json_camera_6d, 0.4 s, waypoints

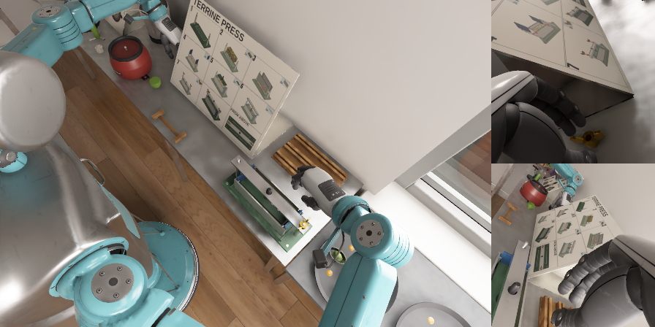R 126 62 622, -13 19 97, -36 -92 14, 17, tips 15 31 125, 24 62 126, 6 63 125. L -248 -380 1016, -6 51 86, -87 -45 21, 28, tips 15 -25 125, 24 -68 126, 7 -68 126. Base. Camera 788, 2 -44 -90
{"right": {"position": [0.126, 0.062, 0.622], "rotation": [-0.922, 0.338, -0.187, -0.365, -0.921, 0.135], "gripper": 0.017, "thumb": [0.015, 0.031, 0.125], "index": [0.024, 0.062, 0.126], "middle": [0.006, 0.063, 0.125]}, "left": {"position": [-0.248, -0.380, 1.016], "rotation": [-0.497, 0.732, -0.466, -0.866, -0.455, 0.210], "gripper": 0.028, "thumb": [0.015, -0.025, 0.125], "index": [0.024, -0.068, 0.126], "middle": [0.007, -0.068, 0.126]}, "base": [0.000, 0.000, 0.000]}

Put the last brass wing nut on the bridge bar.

{"right": {"position": [0.125, 0.061, 0.622], "rotation": [-0.922, 0.338, -0.187, -0.365, -0.921, 0.135], "gripper": 0.017, "thumb": [0.015, 0.031, 0.125], "index": [0.024, 0.062, 0.126], "middle": [0.006, 0.063, 0.125]}, "left": {"position": [-0.242, -0.364, 1.034], "rotation": [-0.520, 0.720, -0.460, -0.852, -0.475, 0.220], "gripper": 0.028, "thumb": [0.015, -0.025, 0.124], "index": [0.024, -0.069, 0.126], "middle": [0.007, -0.068, 0.126]}, "base": [0.000, 0.000, 0.000]}
